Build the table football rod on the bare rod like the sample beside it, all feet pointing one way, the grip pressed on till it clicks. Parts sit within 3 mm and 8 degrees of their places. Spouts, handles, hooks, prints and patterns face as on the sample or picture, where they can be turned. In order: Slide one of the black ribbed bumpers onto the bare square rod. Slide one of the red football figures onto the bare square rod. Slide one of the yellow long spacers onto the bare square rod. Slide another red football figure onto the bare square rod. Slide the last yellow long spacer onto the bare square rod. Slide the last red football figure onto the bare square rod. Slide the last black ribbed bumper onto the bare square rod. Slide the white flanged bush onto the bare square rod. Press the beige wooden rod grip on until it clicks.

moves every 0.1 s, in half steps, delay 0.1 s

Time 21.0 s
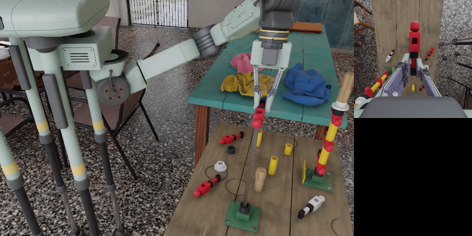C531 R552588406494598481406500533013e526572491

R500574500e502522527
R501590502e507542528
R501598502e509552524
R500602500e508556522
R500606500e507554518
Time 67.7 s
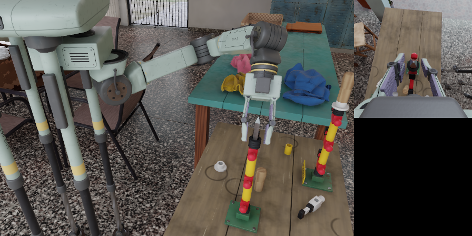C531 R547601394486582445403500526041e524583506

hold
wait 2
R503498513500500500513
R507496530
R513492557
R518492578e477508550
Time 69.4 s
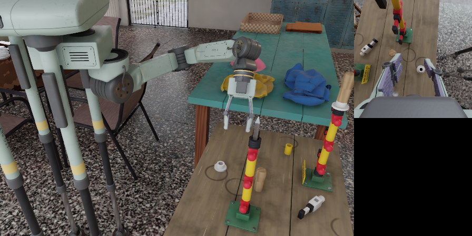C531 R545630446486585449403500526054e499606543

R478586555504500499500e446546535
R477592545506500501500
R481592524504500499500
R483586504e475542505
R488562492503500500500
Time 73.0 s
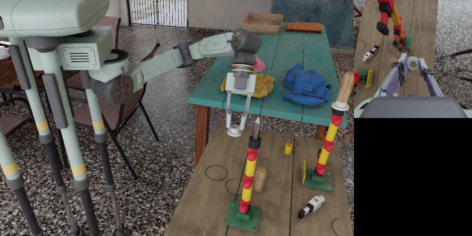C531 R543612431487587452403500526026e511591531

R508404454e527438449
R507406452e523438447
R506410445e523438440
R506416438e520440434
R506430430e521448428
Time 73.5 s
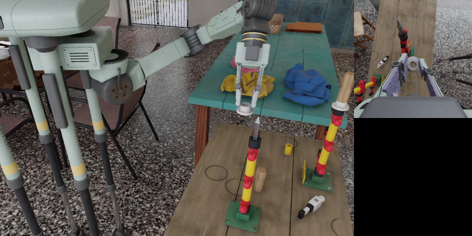C531 R545586417487587452403500526026e517574515

R506440420e520454421
R505462418e518466425
R505480425e520490434
R505500449e520510455
R502512475e516520476
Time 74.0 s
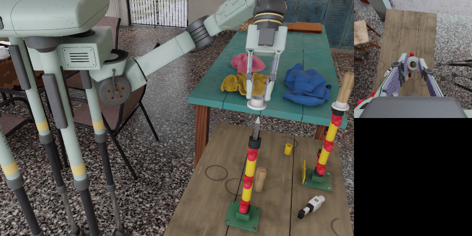C531 R547574396487587452404500526026e523567496

R501508492
hold
R500500500
hold
hold
hold
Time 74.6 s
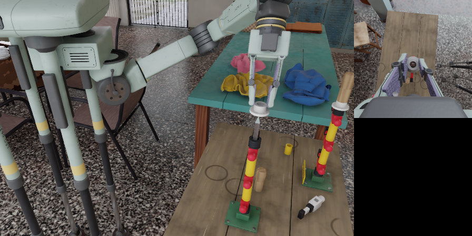C531 R547576394487587452403500526026e524569495

R500510500
R501520502
R501528502
R498534501
R500536500
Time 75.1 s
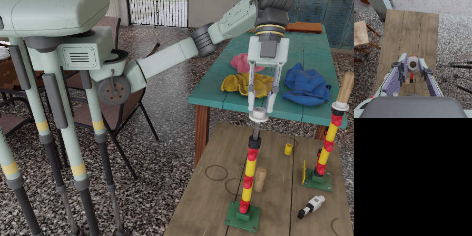C531 R547582395487587452403500526026e525573497

R500538500
R500544500e502520514
R500546500e502520514
R500538500e502518512
R500528500500500500513
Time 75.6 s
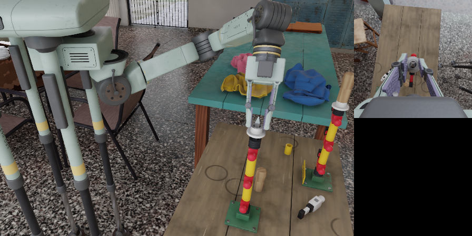C531 R547593394487587452403500526026e526579500

R500516500
R500506500
R500502500
hold
hold
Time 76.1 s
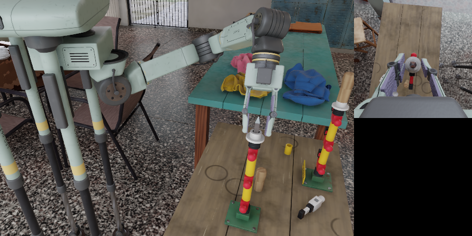C531 R547595394487587452403500526039e526580501

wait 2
R503500513500500500515
R509500529
R516508554497500500500
R523522572496500501516e483532558
R530544577490500503500e480550566
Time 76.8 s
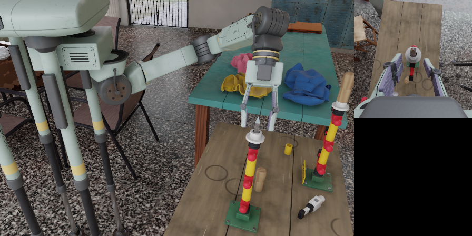C531 R550597405487586450403501526059e523584509

R535564573487500503500e478570565
R538578570485500504500e474586563
R537578566485500504500e474584553
R537578566487500503500e474580540
R538580565488500505500e473572533
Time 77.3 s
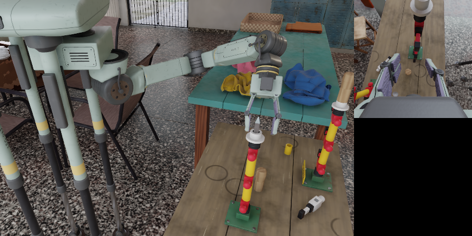C531 R560617425484578439403501526060e516606525

R539580559488500505500e474568525
R536584553490500503500e476564518
R527586535491500502500e479560509
R517584514496500501500e484552503
R507562499497500500500e490538498
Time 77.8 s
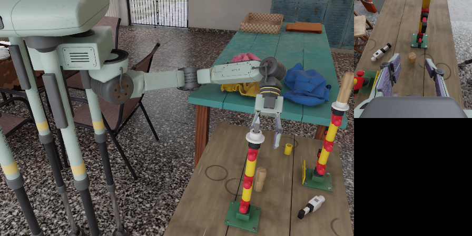C531 R568640436482571432403500526060e510624529

R501540492e496518498
R498516494e499506498
R499504498
hold
hold
R499506493
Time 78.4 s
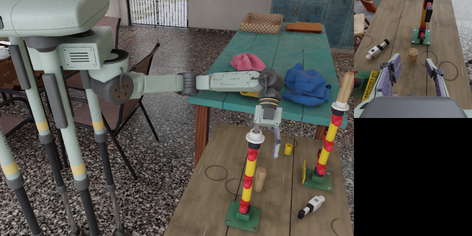C531 R569646435482571432403500526060e510626528

R494516484
R493528472
R492536465500500500488
R489538462
R489538465
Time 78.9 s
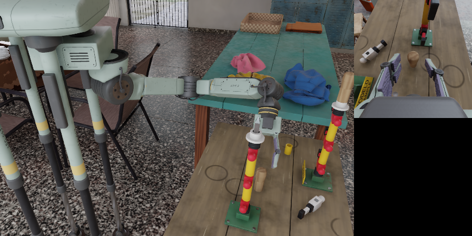C531 R567653427482571432403500526053e510631525

R493532470e504512489
R495524478500500500460e505504493
R497514487500500500460
R498506494500500500460
R499502498500500500462
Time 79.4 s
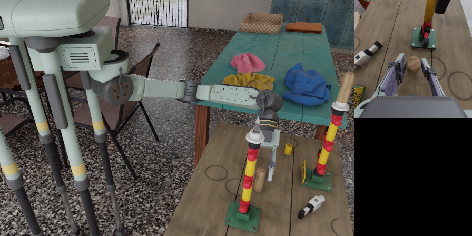C531 R565659422482571432403500526031e511633524

R500500500
R500500500
hold
hold
hold
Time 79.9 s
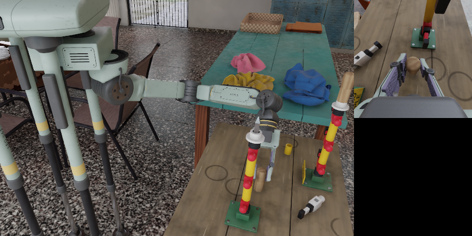C531 R565659422482571432403500526030e511633523

R500488500
R500470500
R500446500
R500426500
R499414498e515448503
